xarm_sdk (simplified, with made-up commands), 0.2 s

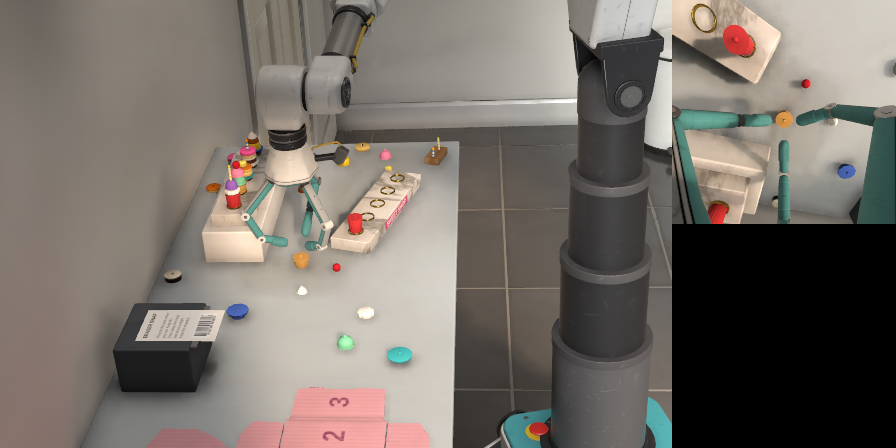R 472 -141 21, -1 0 -100, 50 86 0, 37, tips 0 -25 168, 22 12 168, -22 12 167. Base. Camera 589 1445 964, -10 -87 -49, -99 15 -8
arm.set_servo_cartesian([472.3, -141.0, 21.4, -179.8, -0.2, 149.7])
arm.set_gripper_position(179)
arm.move_thumb(0.0, -24.7, 167.8)
arm.move_index(21.7, 12.2, 167.5)
arm.move_middle(-21.6, 12.3, 167.4)
base.move(0.0, 0.0, 0.0)

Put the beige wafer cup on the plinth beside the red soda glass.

arm.set_servo_cartesian([472.6, -140.5, 17.9, -179.9, 0.1, 149.9])
arm.set_gripper_position(178)
arm.move_index(22.0, 12.1, 167.4)
arm.move_middle(-21.2, 12.9, 167.3)
